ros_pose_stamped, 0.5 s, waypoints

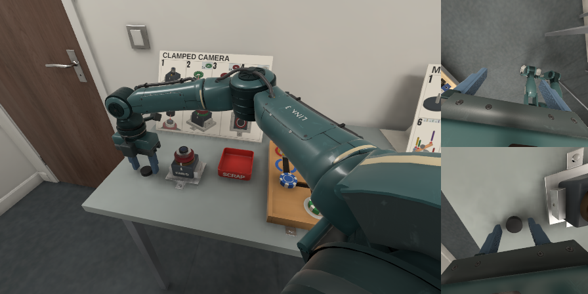R 570 -130 872, 0 -1 -100, -80 -61 0, 56. L 356 374 1072, 0 0 -100, 0 -100 0, 110. Base. Head -37 38. Camera 98 -52 1281, 62 -48 -62, -61 -79 0
right_pose: {position: {x: 0.5705, y: -0.1299, z: 0.8724}, orientation: {x: 0.896, y: -0.444, z: 0.001, w: 0.003}}
right_gripper: {position: 0.0559}
left_pose: {position: {x: 0.3557, y: 0.3739, z: 1.0724}, orientation: {x: 1.000, y: 0.001, z: 0.000, w: 0.000}}
left_gripper: {position: 0.1100}
base: {forward: 0.0000, left: 0.0000, turn_left: 0.000}
head: {pan: -0.654, tilt: 0.666}

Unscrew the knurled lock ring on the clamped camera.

right_pose: {position: {x: 0.5622, y: -0.1406, z: 0.9556}, orientation: {x: 0.794, y: -0.608, z: 0.002, w: 0.003}}
left_pose: {position: {x: 0.3556, y: 0.3740, z: 1.0725}, orientation: {x: 1.000, y: 0.001, z: 0.000, w: 0.000}}
head: {pan: -0.651, tilt: 0.666}
